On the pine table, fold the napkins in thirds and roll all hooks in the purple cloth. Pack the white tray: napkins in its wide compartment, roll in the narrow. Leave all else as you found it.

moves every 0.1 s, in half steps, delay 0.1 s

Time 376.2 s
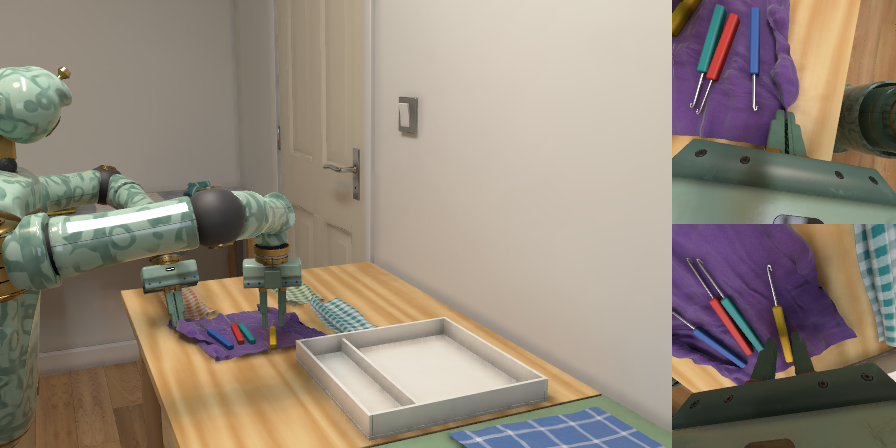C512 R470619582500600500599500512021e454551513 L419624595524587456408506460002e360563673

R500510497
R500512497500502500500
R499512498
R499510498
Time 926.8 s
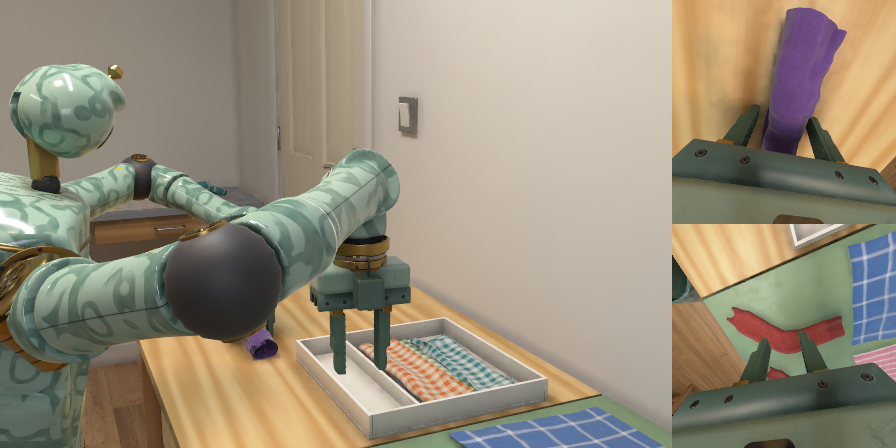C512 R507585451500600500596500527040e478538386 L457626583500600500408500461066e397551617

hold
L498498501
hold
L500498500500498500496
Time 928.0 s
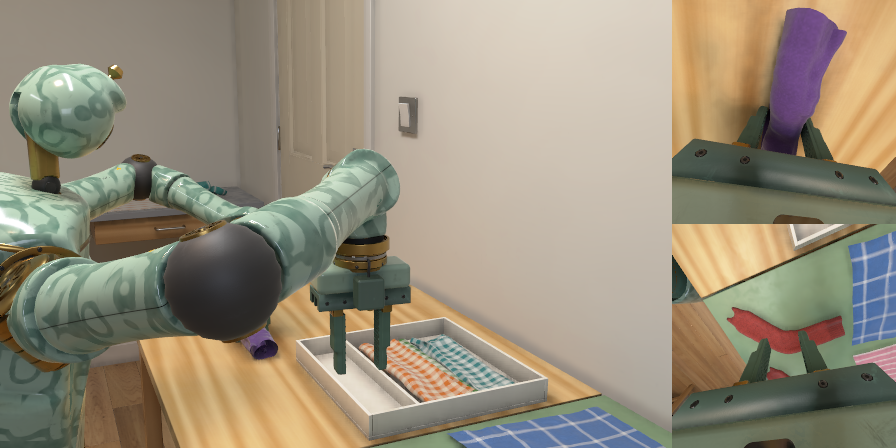C512 R507585451500600500596500527040e478538386 L457626583500600500408500461046e397551617

hold
hold
hold
L500498500500500500496
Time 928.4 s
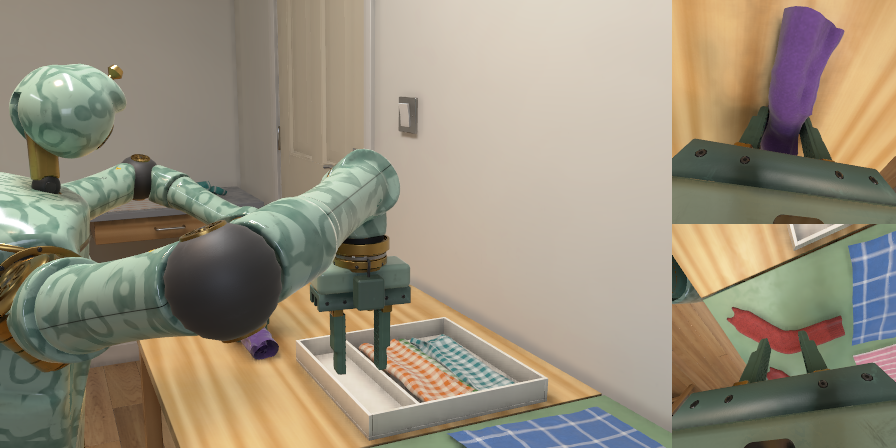C512 R507585451500600500596500527040e478538386 L457626583500600500408500461043e397551617

hold
L500500500500500500496
L499500498
hold
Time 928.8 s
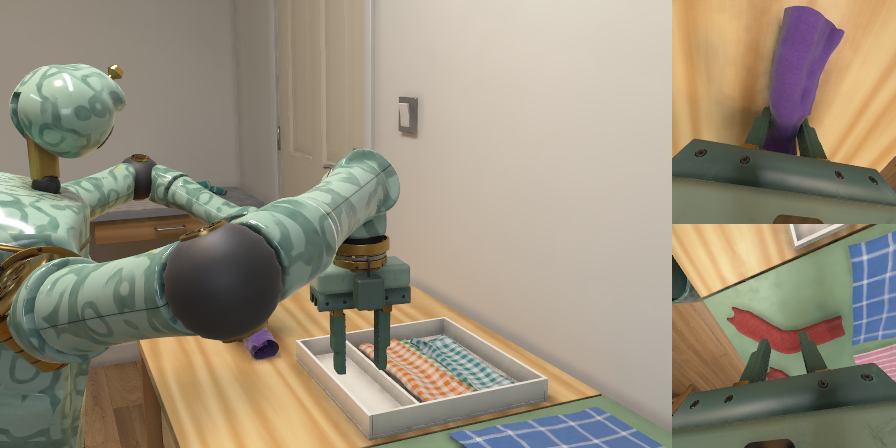C512 R507585451500600500596500527040e478538386 L457626583500600500408500461035e397551617

hold
L500498500502500499496
hold
L500498500500500500500
hold
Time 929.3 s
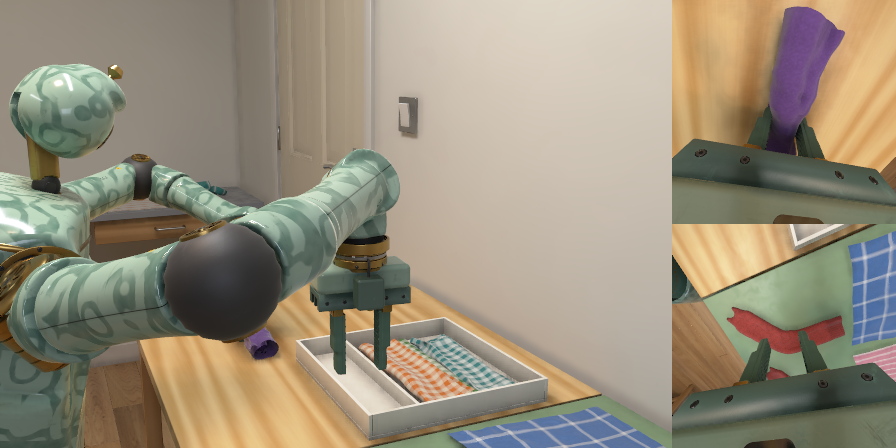C512 R507585451500600500596500527040e478538386 L457626583500600500408500461031e397551617

hold
hold
hold
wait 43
L497500500500500500496
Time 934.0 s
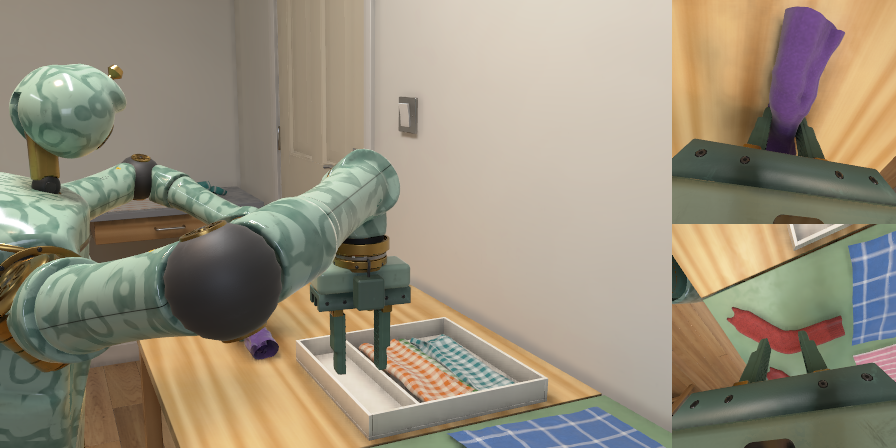C512 R507585451500600500596500527040e478538386 L457626583500600500408500461031e397551617

hold
L499500498500500500496
hold
L500500500
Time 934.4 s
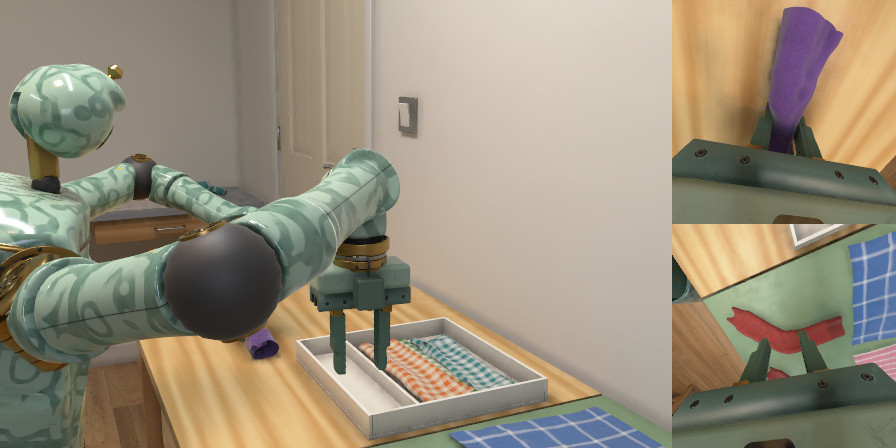C512 R507585451500600500596500527040e478538386 L457626583500600500408500461027e397551617

hold
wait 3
L500490500
L500480500500500497500
L497474500502500496500
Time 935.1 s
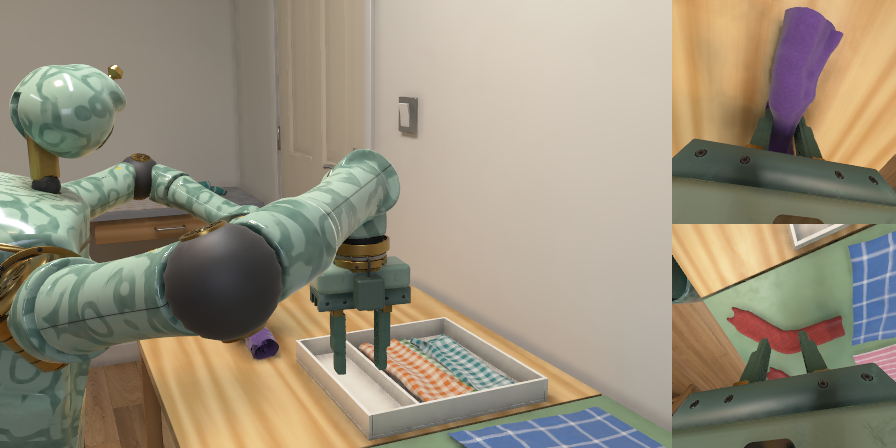C512 R507585451500600500596500527040e478538386 L458624583501600500408501461028e396550617

L496472498502500496500
L499470498504500495500
L500472500504500495496
L500472500504500492500
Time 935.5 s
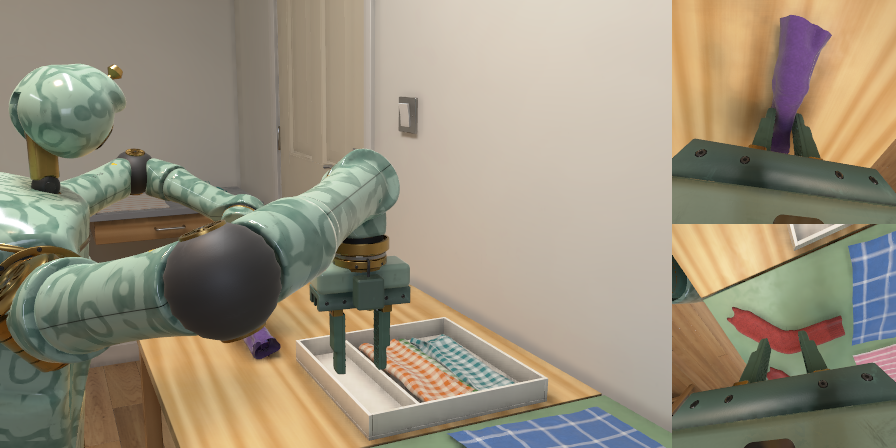C512 R507585451500600500596500527040e478538386 L457618583504600502408505461024e394547617

L500470500504500492500
L505466496504500489500
L506472495504500492500
L502486496502500496500
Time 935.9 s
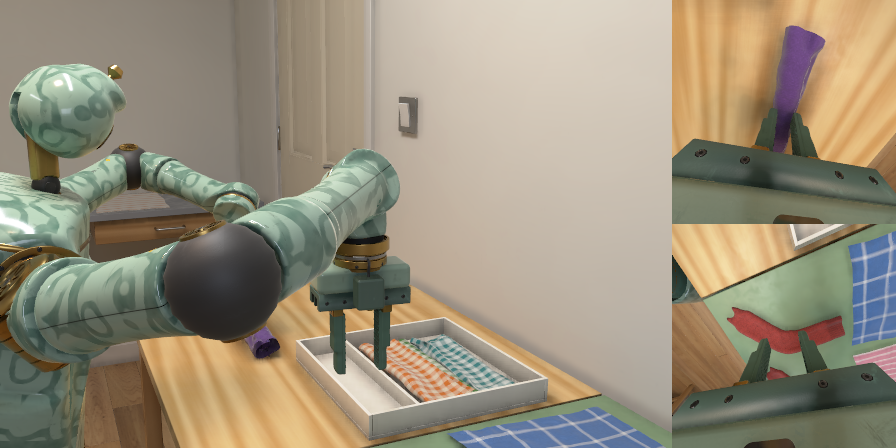C512 R507585451500600500596500527040e478538386 L458612582511599505408512462020e392545618

hold
L500500500500500500497
hold
R498500501500500500504 L498498501500500500509
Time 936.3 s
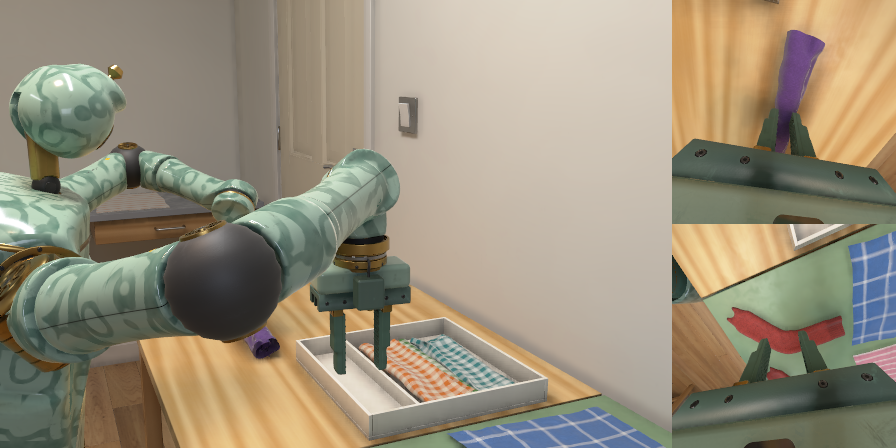C512 R507585451500600500596500527040e478538386 L458612582511599505408513462017e392545618

R484504532500498500500 L493496511498500501500
R470508572501496502503 L486494524497500502508
R461510596503496500500 L483492533495500504500
R460512599503496500503 L484492535495498504508
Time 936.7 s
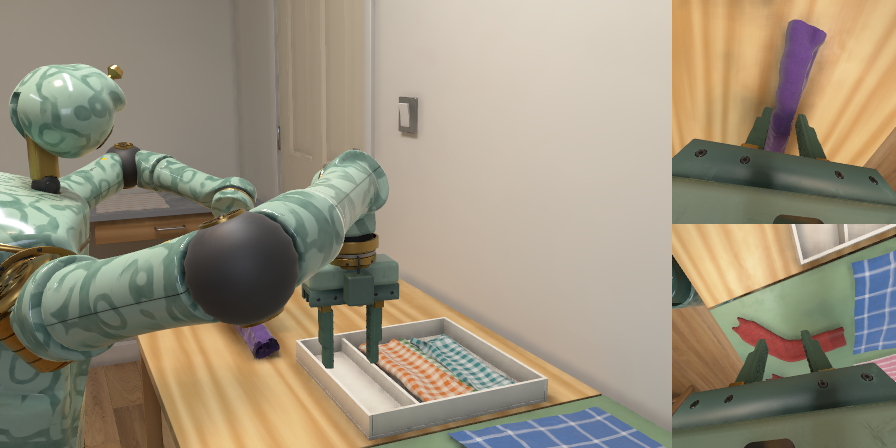C512 R502586464500600500596500528047e483535394 L456611587510599503408510461034e388545619

R459514597 L484492532495498504500
R458514596504496502504 L483494531495500504506
R459514595e528490579 L485496529
R463514592504496502500 L487496525498500504505
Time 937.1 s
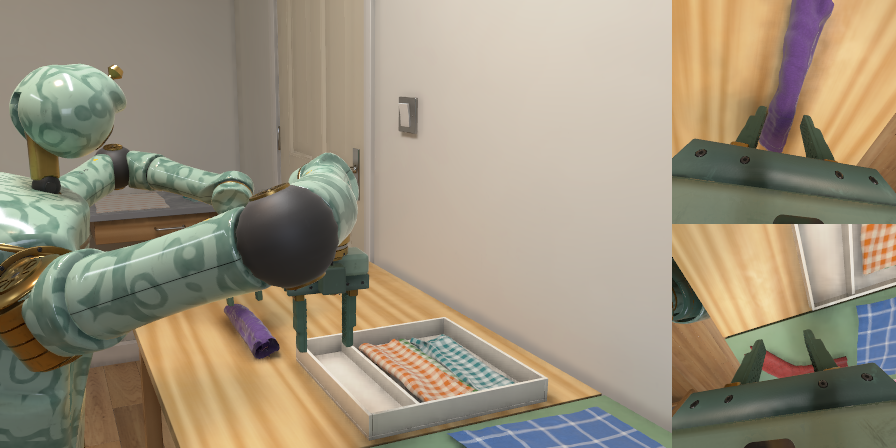C512 R494589484499600501595500531054e491533411 L453610593507600500408507461048e382546620

R463514589 L488496524
R465514588503496500505 L487498523498500501505
R466514584503496500500 L489500521498500501500
R467514581506498501503 L489500521498500501504
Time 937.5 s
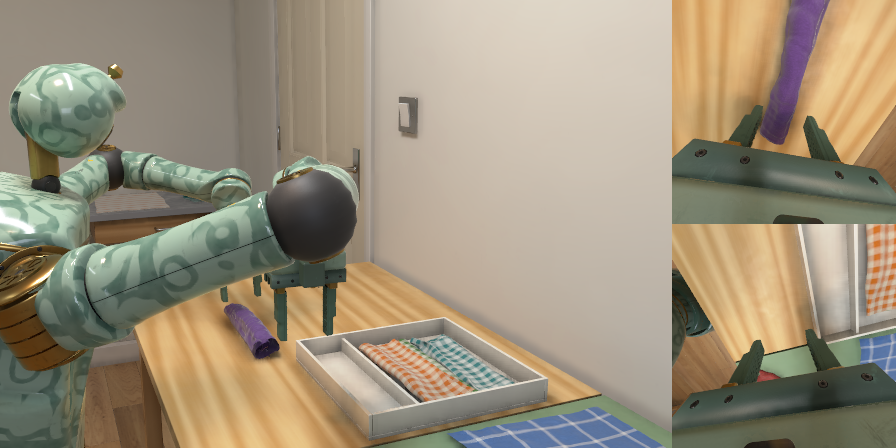C512 R487593502499600502594501533059e494533430 L450609598506600499408505461058e379546621

R469514577506498501500 L490502520498500501500
R470514576503496500500 L490502520498500501504
R471514573 L490504520500500503500
R473514569503498500504 L489504519500500503504
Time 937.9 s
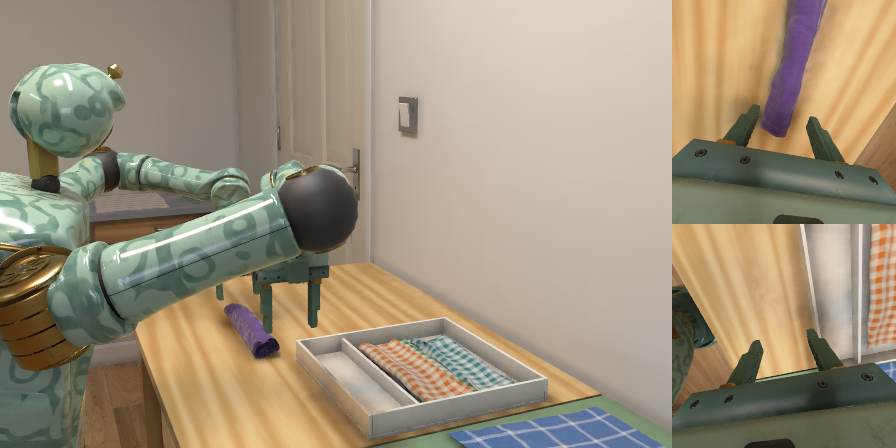C512 R481596518498600503594500535062e494535446 L448610603504600497408503461066e377547621

R475514565503498500500 L491504517498500501500
R475514562503498500500 L491502517498500501503
R475514560 L491504517
R477516556502498499503 L492504516498500501503
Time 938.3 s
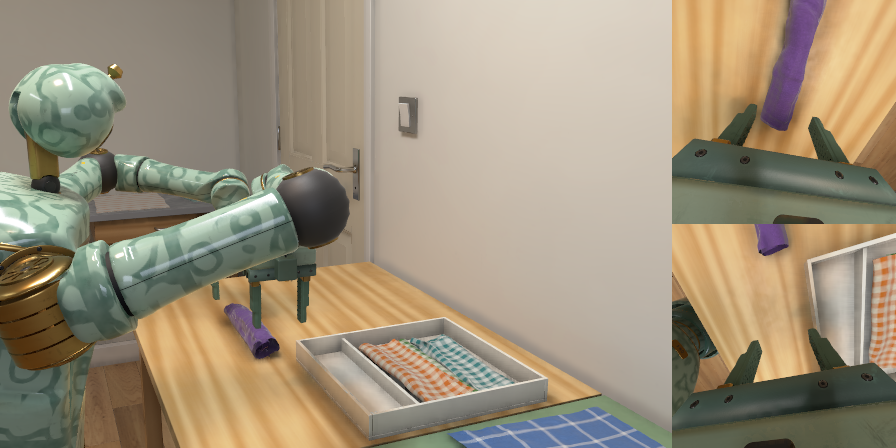C512 R476599532498600504593500536066e492537460 L447611607503600496408502461073e374548621

R481516550 L494504515
R482514549503498500500 L494504512
R483514546 L495504509
R483516543500498500500 L495504509500500500503
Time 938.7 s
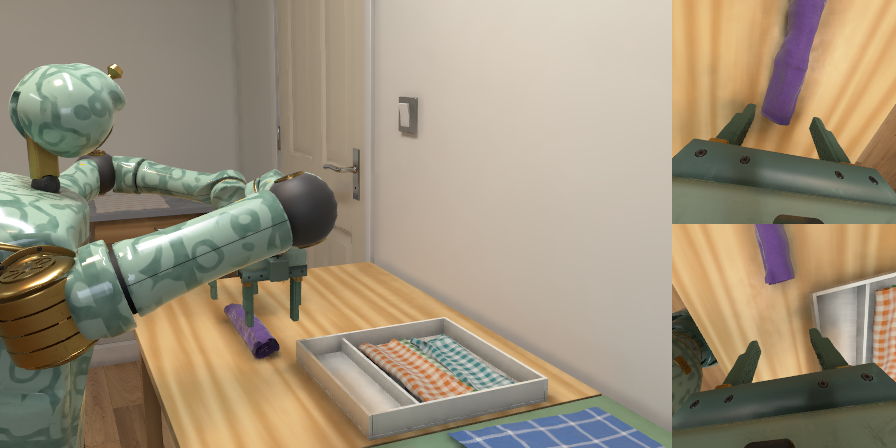C512 R472603543498600505593500538069e488540470 L446612609503600496408501461076e373549622

R485518542500498500500 L495504509
R485518542502498499504 L495504506498500501500
R486520541 L497502502
R487520538 L498502501
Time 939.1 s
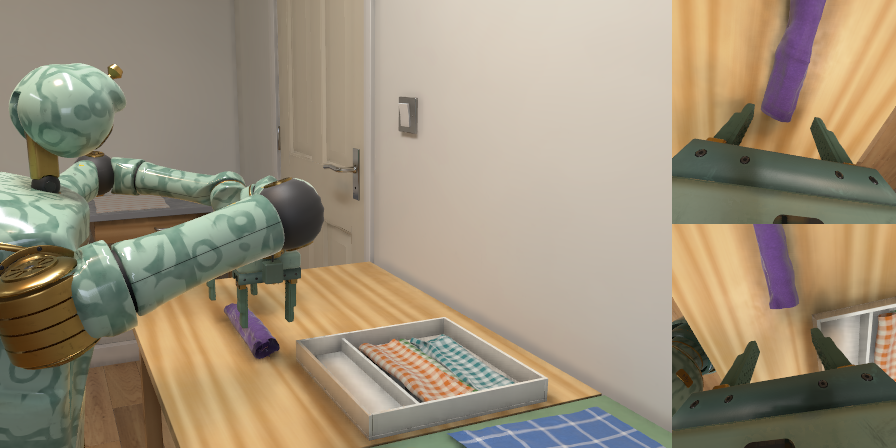C512 R469607552498600505592500539073e483543479 L445613611502600495408500461079e372549622

R487520535
R489518534500498500500
R490516530 L499500498
R491516525
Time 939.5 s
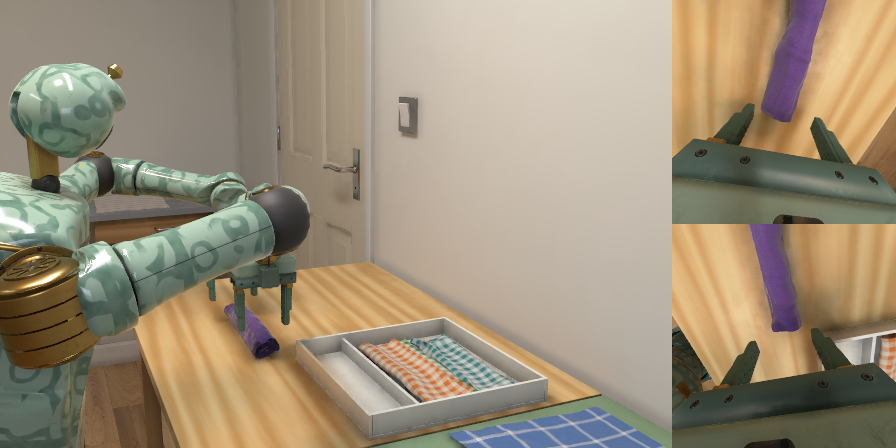C512 R467611559498600504592500540073e478547487 L445614611502600495408500461079e372549622

R493514518
R496510511 L500500500
R498506504
R500504500 L499500498
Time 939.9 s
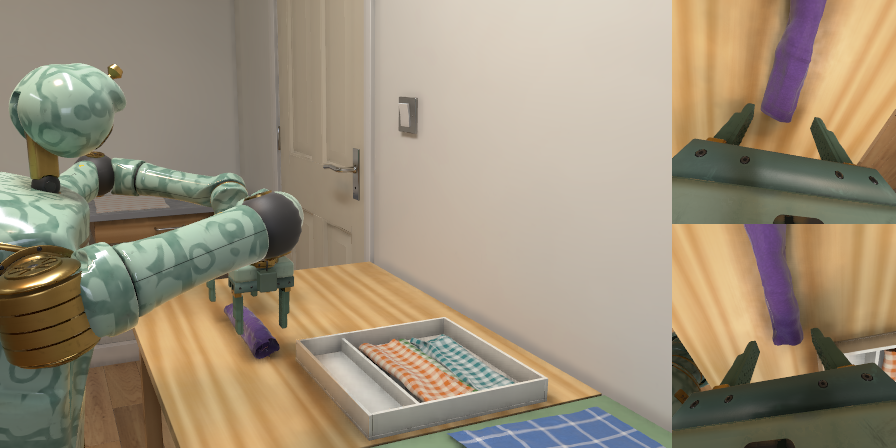C512 R466614562498600504592500540073e476549489 L445614611502600495408500461079e373550622

R500502500
R500502500 L499500498
hold
R499500498
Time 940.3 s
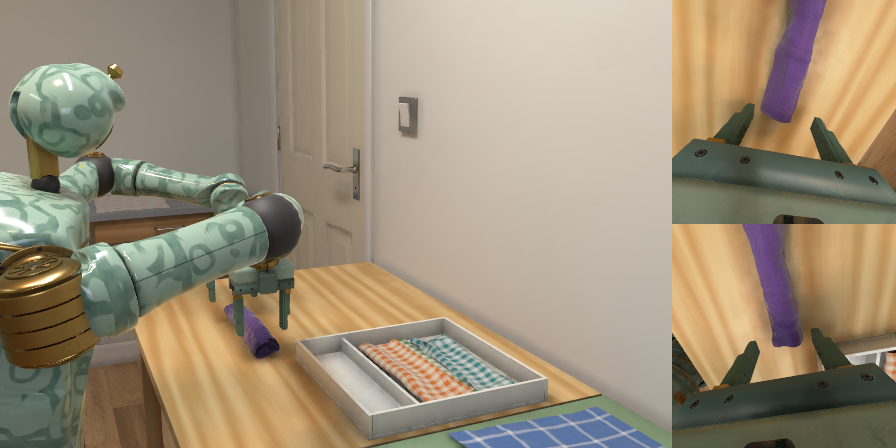C512 R467614562498600505592500540073e476549489 L445614611502600495408500461079e372550622

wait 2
R500504500 L504504499
R501512502 L508512497
R502516503 L508516497
R501514502 L507514499
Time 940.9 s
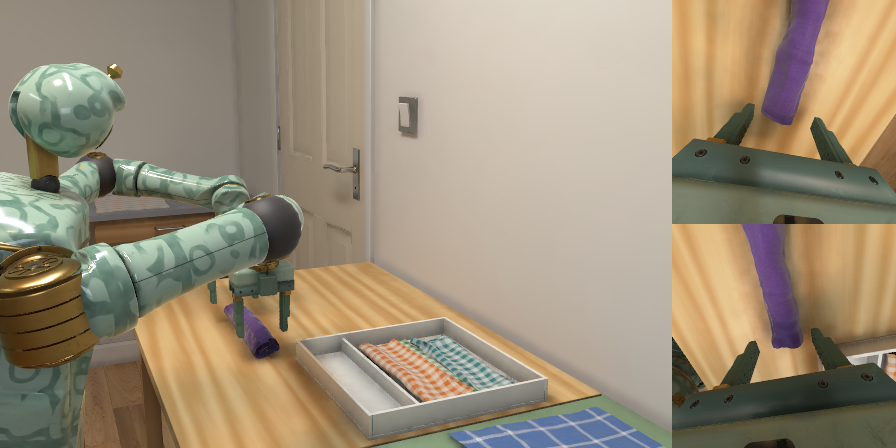C512 R467616563498600504592500540073e476551490 L446616611502600495408500461079e374550622

R500512500 L504514499
R500514500 L503514498
R500514500 L502514499
R500514500 L500514500
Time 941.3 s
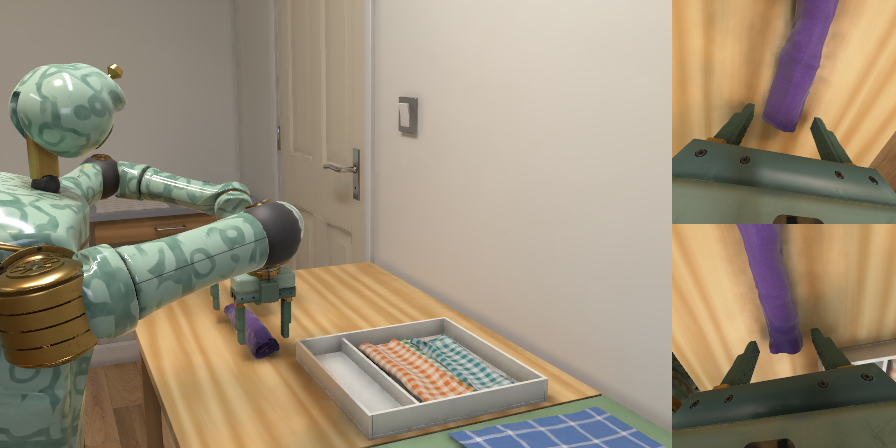C512 R467619563498600504592500540073e476553490 L447619611502600495408500461079e376551622

R500514500 L499514498
R499514498 L499514498
R499512498 L499512498
R499512498 L497512500
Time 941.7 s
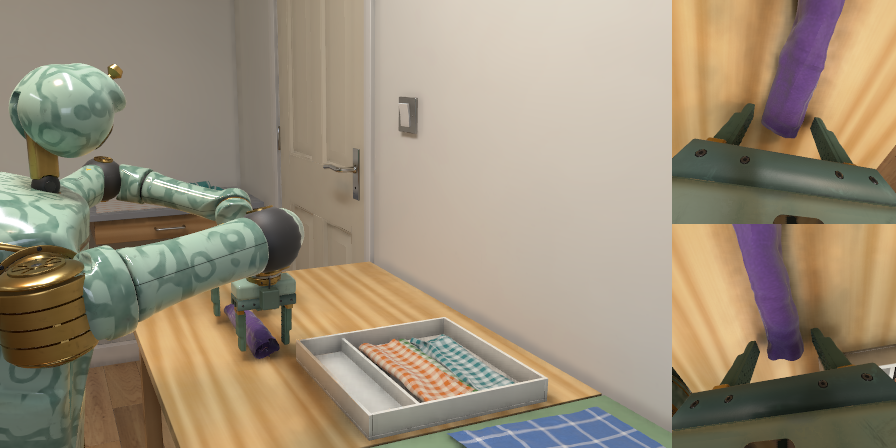C512 R467623563498600504592500540073e476555490 L447623611502600495408500461079e376553622

hold
hold
hold
hold
hold
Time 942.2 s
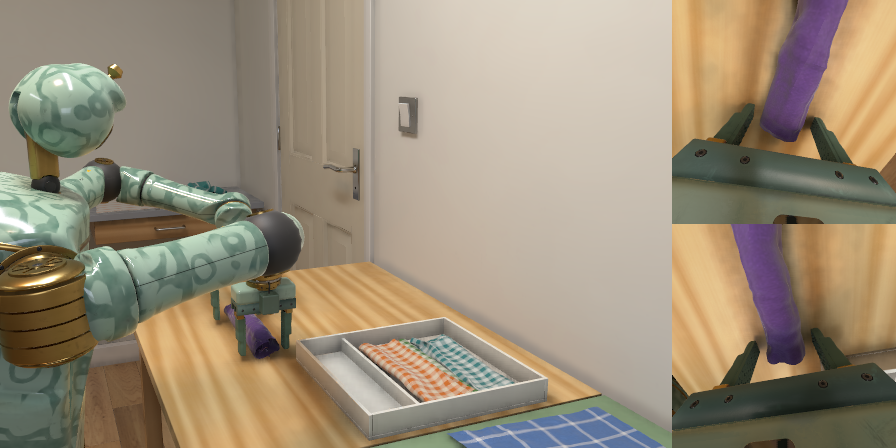C512 R467624563498600504592500540073e476555490 L447624611502600495408500461079e376553622

R500502500 L500502500
R500506500 L500506500
R499508498 L499508498
R499508498 L499508498
R499506498 L499506498
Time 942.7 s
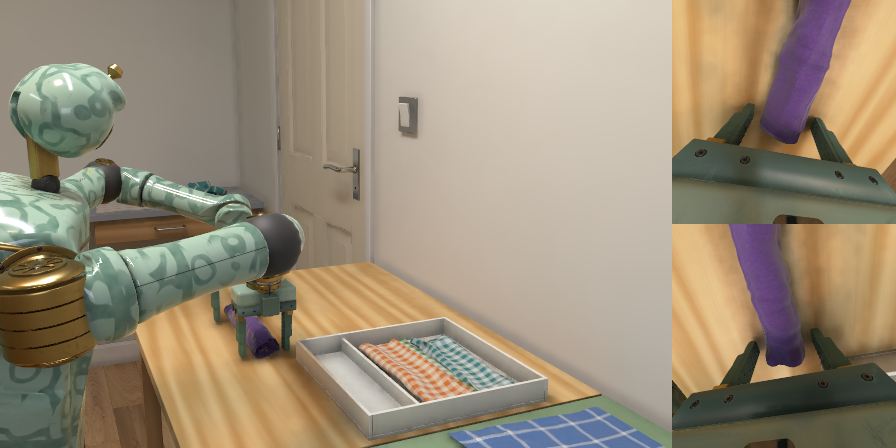C512 R467625563498600504592500540073e476556490 L447625611502600495408500461079e376554622

R497504500 L500504500
hold
R500500500
hold
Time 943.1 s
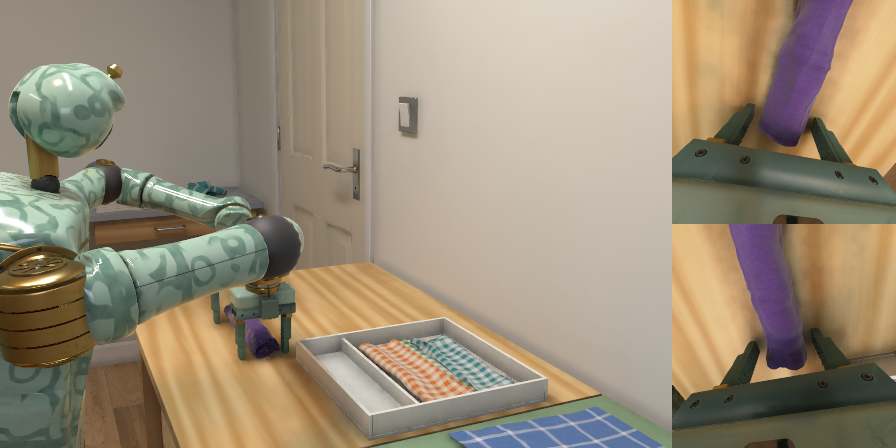C512 R467626563498600504592500540073e476557491 L447626611502600495408500461079e376554622

hold
hold
hold
R499500498501500502494 L500500500501500502494
hold
